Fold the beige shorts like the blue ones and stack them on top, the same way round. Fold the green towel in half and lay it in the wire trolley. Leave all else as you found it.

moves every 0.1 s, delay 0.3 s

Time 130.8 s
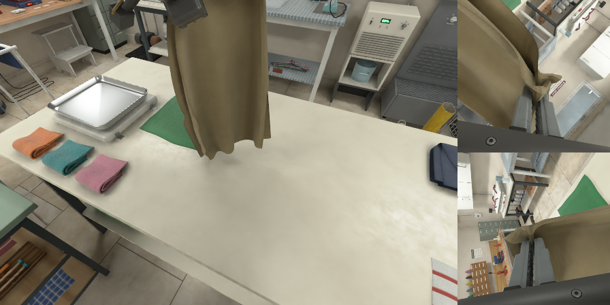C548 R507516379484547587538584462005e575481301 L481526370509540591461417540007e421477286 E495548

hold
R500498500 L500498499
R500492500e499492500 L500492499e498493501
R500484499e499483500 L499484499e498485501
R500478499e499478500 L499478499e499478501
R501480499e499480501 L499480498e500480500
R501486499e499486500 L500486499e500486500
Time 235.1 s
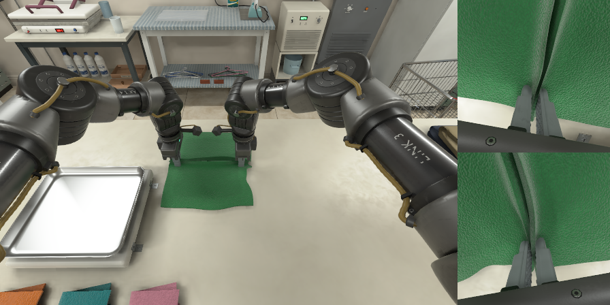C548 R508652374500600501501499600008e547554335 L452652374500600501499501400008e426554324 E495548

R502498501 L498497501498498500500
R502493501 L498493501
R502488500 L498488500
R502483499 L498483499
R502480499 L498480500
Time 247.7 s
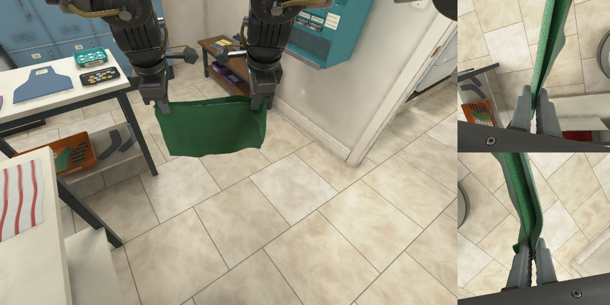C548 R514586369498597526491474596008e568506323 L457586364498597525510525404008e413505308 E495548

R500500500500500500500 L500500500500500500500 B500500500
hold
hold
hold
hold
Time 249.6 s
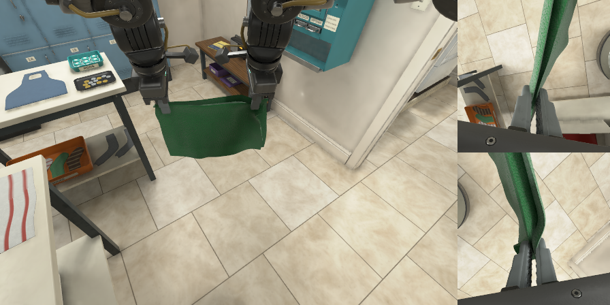C548 R514586369497597526490474596008e568506325 L457586364498597525510525404008e412505311 E495548

B550501503
B554501502
B557501501
B560501500
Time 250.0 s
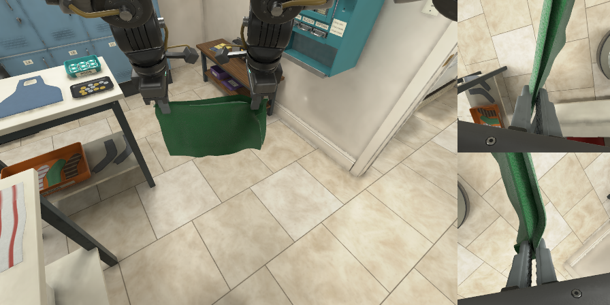C548 R514586369497597526490474596008e568506326 L457586364498597525510525404008e412505312 E495548

B563501499
B566501498
B568501498
B569500498
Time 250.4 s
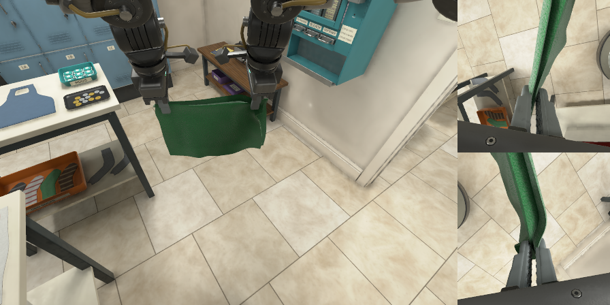C548 R514586369497597526490474596008e568506327 L457586364498597525510525404008e412505312 E495548

B571500497
B572500498
B571500500
B572500499
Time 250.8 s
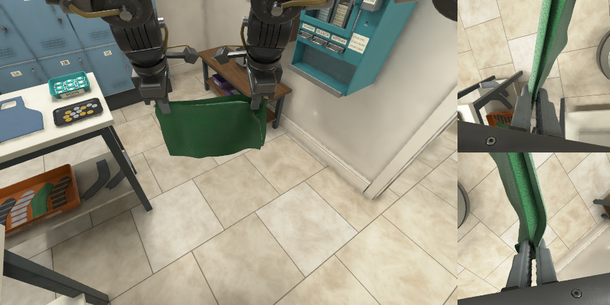C548 R514586369497597526490474596008e568506323 L457586364498597525510525404008e413505308 E495548

B572500499
B571500500
B570500500
B568500499
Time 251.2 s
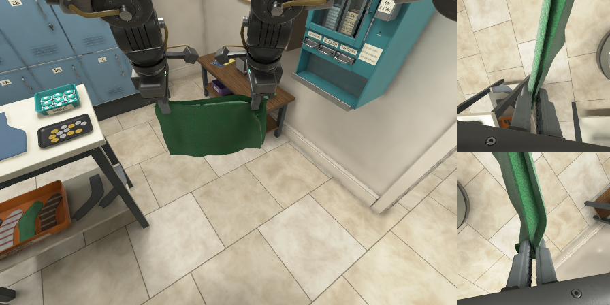C548 R514586369497597526490474596008e568506327 L457586364498597525510525404008e412505312 E495548

B567500499
B564500500
B561500500
B559500499
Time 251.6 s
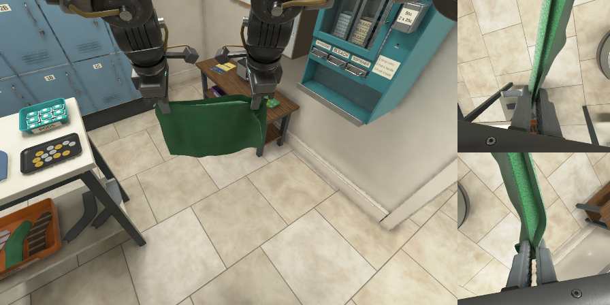C548 R514586369497597526490474596008e568506327 L457586364498597525510525404008e412505312 E495548

B556500499
B552500500
B549500500
B545500500
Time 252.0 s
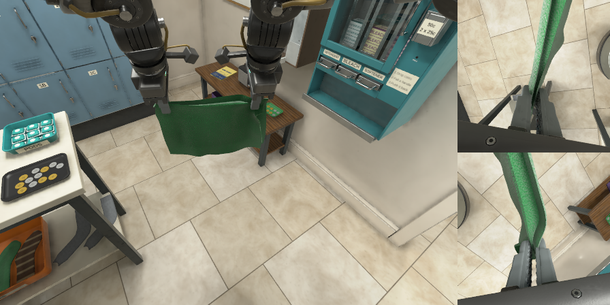C548 R514586369497597526490474596008e568506323 L457586364498597525510525404008e413505308 E495548

B540500499
B535500500
B530500500
B526500500
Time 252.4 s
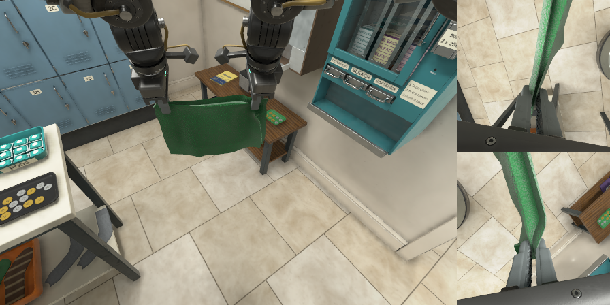C548 R514586369497597525490474596008e568506323 L457586364498597525510525404008e413505308 E495548

B521500499
B515500500
B510500500
B505500500
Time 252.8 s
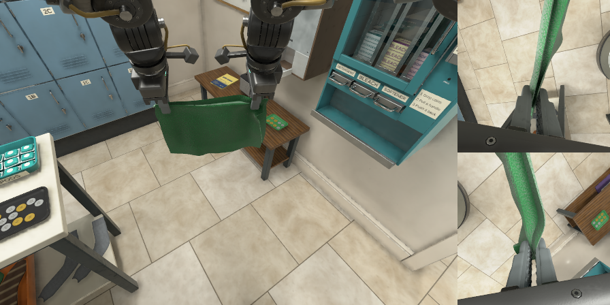C548 R514586369497597525490474596008e568506323 L457586364498597525510525404008e413505308 E495548

B503500500
B506500502
B512500505
L499501502 B518501507
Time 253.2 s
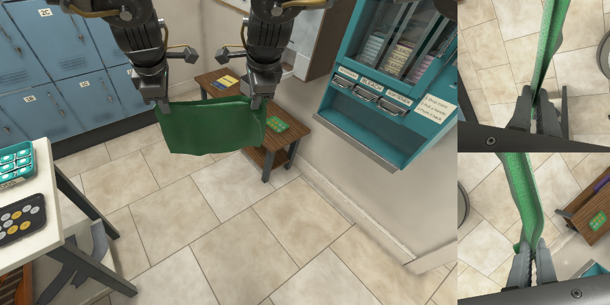C548 R514586369497597525490474596008e568506323 L457586364498597525510525404008e413505308 E495548

B523501509
B529501510
B534501511
B539501514
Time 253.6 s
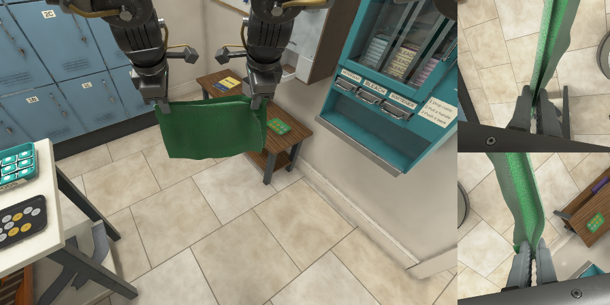C548 R514586369497597526490474596008e567506325 L457586364498597525510525404008e412505310 E495548

B544501516
B548501517
B553501519
B556501521
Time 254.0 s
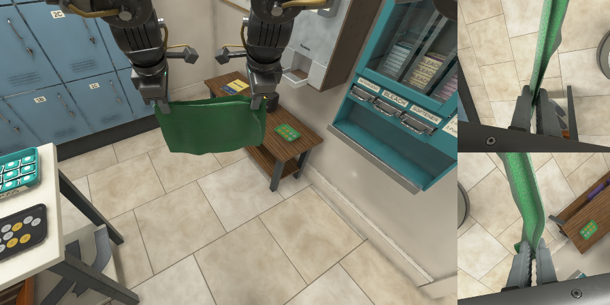C548 R514586369497597526490474596008e568506324 L457586364498597525510525404008e412505309 E495548

R499500500 L499500500 B560501522
B563502523
B565502525
B568502525
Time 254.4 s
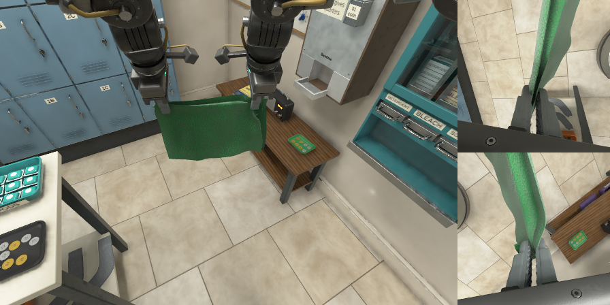C548 R514586369497597526491474596008e567506327 L457586364498597525510525404008e411505311 E495548

B569502524
B571502526
L499500500 B571502526
B571502526
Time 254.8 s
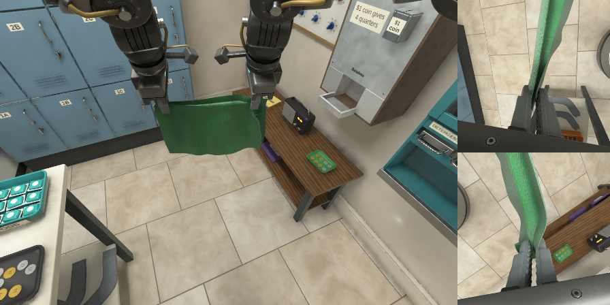C548 R513586369497597526491474596007e568506323 L457586364498597525509525404008e412505308 E495548

B571502526
B570502526
B569502525
B567502525
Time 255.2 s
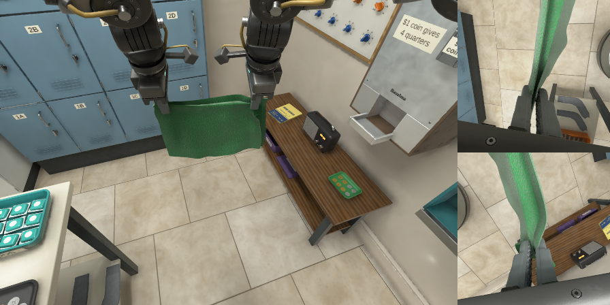C548 R513586369497597526491474596007e566506328 L457586364498597525509525404008e411505311 E495548

B566502524
B563502523
B560501521
B557501520
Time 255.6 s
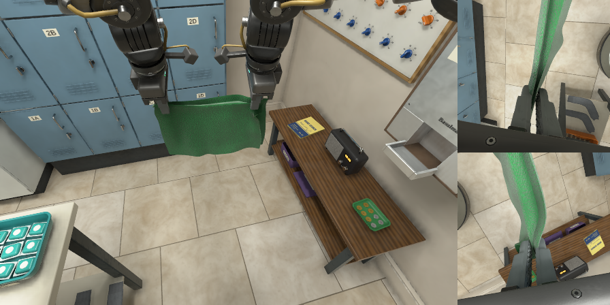C548 R513586369497597526491474596007e567506327 L457586364498597525509525404008e411505311 E495548

B553501520
B549501519
R501498498 L500499498 B545501516
L500499499 B539501513
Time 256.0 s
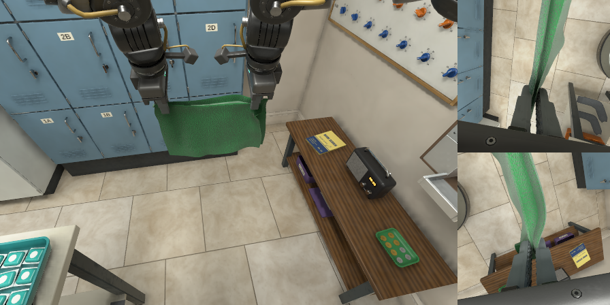C548 R513586369497597525491474596007e567506326 L457586364498597525509525404008e411505310 E495548

B535501512
B529500510
B524500507
B519500506
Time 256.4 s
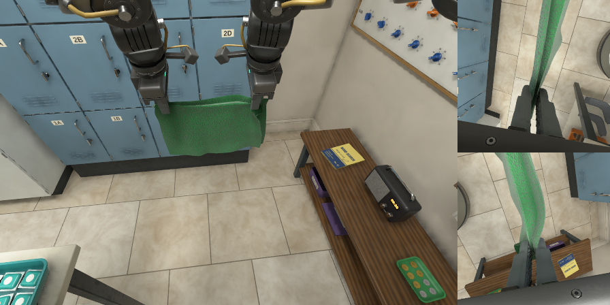C548 R514586369498597525491474596008e568506323 L457586364498597525509525404008e413505308 E495548

B513500505
B507500504
hold
hold
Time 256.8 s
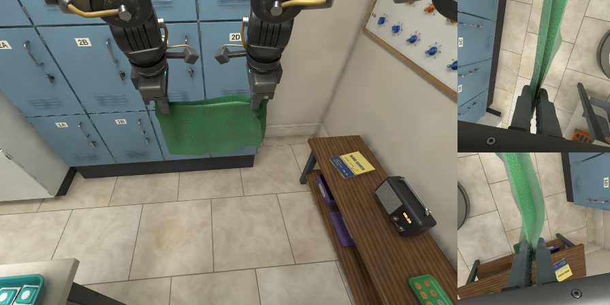C548 R514586369498597525491474596008e568506323 L457586364498597525509525404008e412505308 E495548

hold
hold
hold
hold
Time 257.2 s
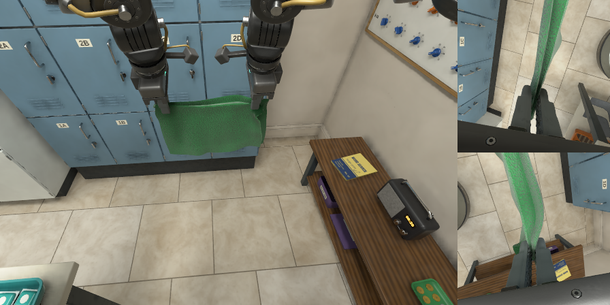C548 R514586369497597526491474596008e568506323 L457586364498597525509525404008e412505308 E495548

hold
hold
R500499499500500500500 L500499499500500500500
hold
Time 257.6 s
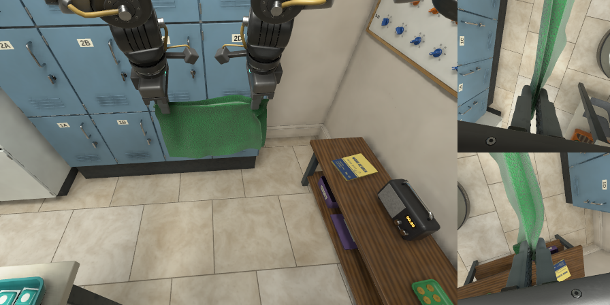C548 R514586369497597525491474596008e568506323 L457586364498597525509525404008e412505308 E495548

hold
hold
hold
hold
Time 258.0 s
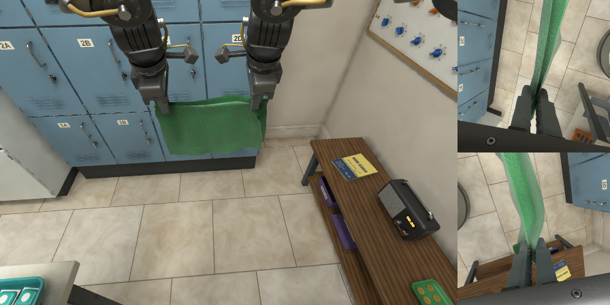C548 R514586369497597525491474596008e568506323 L457586364498597525509525404008e412505308 E495548

hold
hold
hold
hold
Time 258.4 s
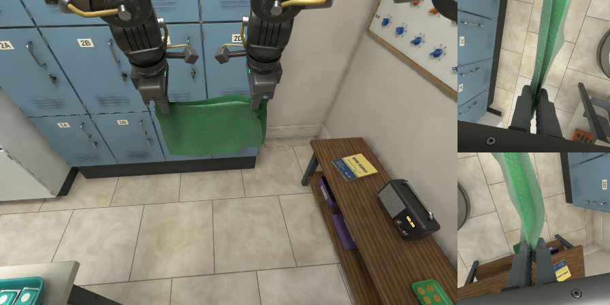C548 R513586369497597525491474596007e568506323 L457586364498597525509525404008e412505308 E495548

hold
hold
hold
hold
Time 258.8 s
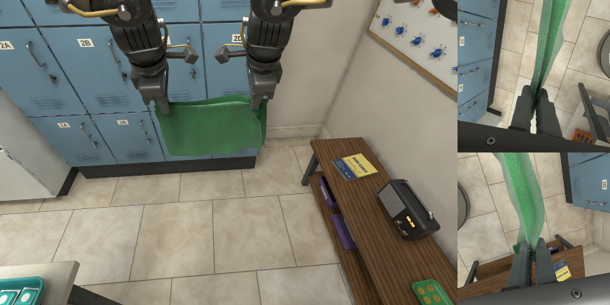C548 R513586369497597525491474596007e568506323 L457586364498597525509525404008e412505308 E495548

hold
hold
hold
hold
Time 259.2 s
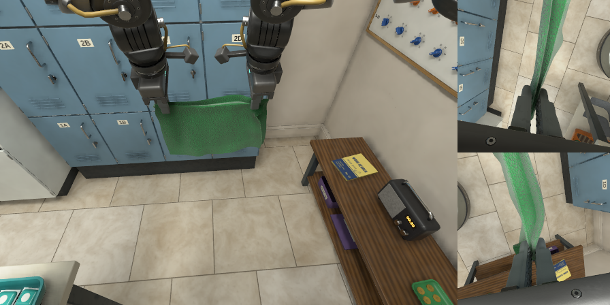C548 R513586369497597525491474596007e568506323 L457586364498597525509525404008e412505308 E495548

hold
hold
hold
hold
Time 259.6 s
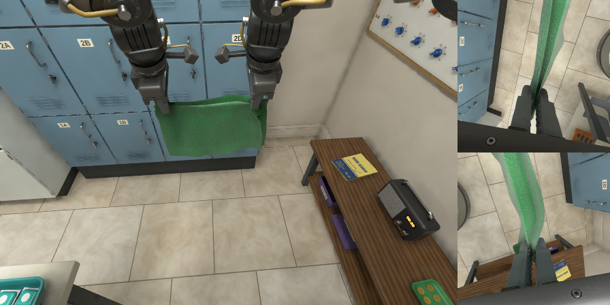C548 R513586369497597525491474596007e568506323 L457586364498597525509525404008e412505308 E495548

hold
hold
hold
hold
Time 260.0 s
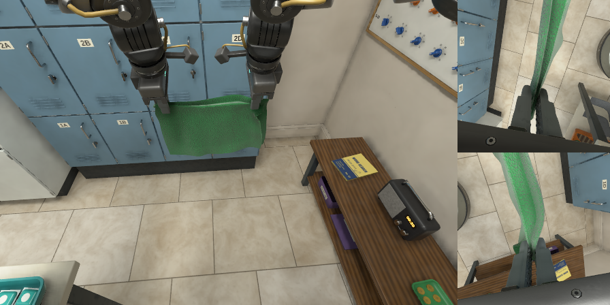C548 R513586369497597525491474596007e568506323 L457586364498597525509525404008e412505308 E495548

hold
B501500500
B508500500
B519500500
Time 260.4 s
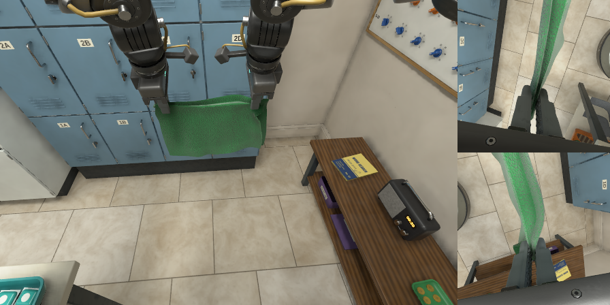C548 R513586369497597525491474596007e568506323 L457586364498597525509525404008e412505308 E495548

B532500499
B542500499
B551500499
B558500499
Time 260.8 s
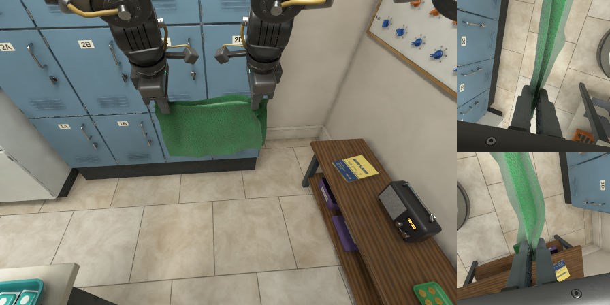C548 R513585370497596526491474596007e568506325 L457585365498597526509526404008e412505310 E495548

B561500499
B562500499
B561500500
B558500500
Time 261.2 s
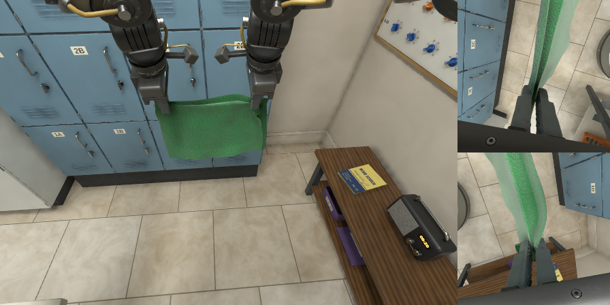C548 R514586369497597525491474596007e568506326 L457586364498597525509525404008e412505312 E495548

B551500500
B542500500
B532500500
B520500500
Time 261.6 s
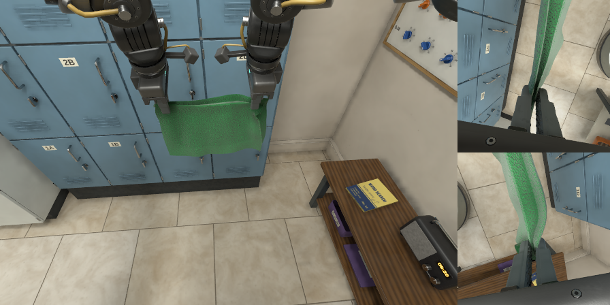C548 R513586369497597525491475596007e568506323 L457586364498597525509525404008e412505308 E495548

B509500501
B504500504
B505500510
B510500518
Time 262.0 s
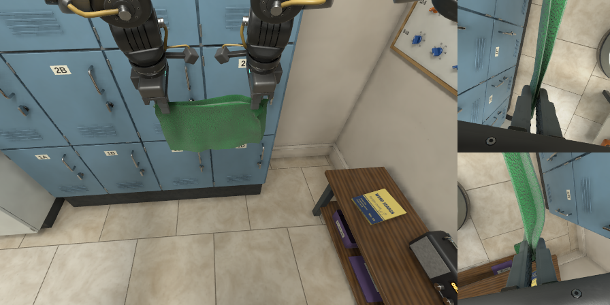C548 R514586369497597525491475596007e568506322 L457586364498597525509525404008e412505307 E495548

B515500525
R498502504 L497503504 B520500531
B525501537
R499500500 L498500500 B529501544
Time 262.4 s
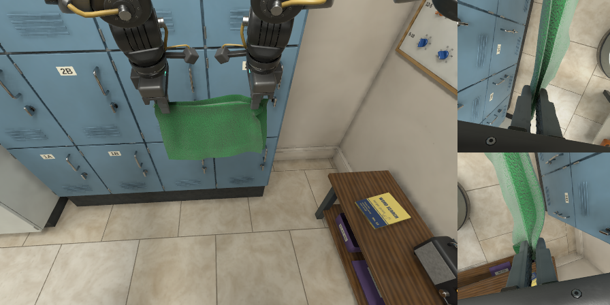C548 R513585369497597526491474596007e568506324 L457585364498597526509526404008e412505310 E495548

B532501549
B535502554
B539502560
R498501501 B543502565
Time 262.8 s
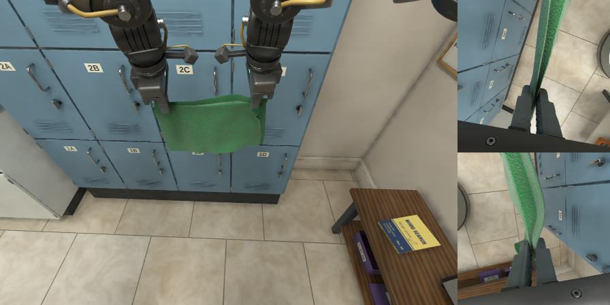C548 R513586369497597525491474596008e568506323 L457586364498597525509525404008e412505308 E495548

B546503569
L498501500500499500500 B548503574
B550504577
B551504579
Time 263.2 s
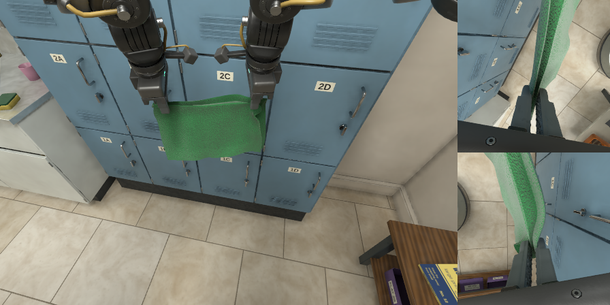C548 R513586369497597526491474596008e564506328 L456586364498597525509525404008e409505308 E495548

L498499499 B553504581
R499499499 B555504582
B556504584
B556505586
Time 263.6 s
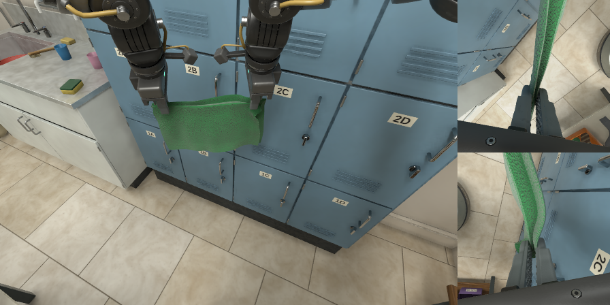C548 R513586369497597525491474596008e564506328 L456586364498597525509525404008e409505308 E495548

B555505585
B556505584
B555504580
B554505581
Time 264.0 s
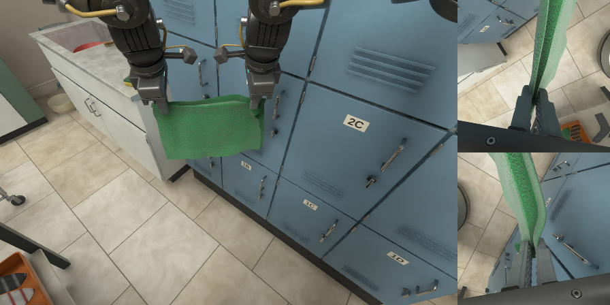C548 R513586369497597525491475596008e563506328 L456586364497597525509525404008e408505308 E495548

B551504579
B550504576
B548504571
B545504569
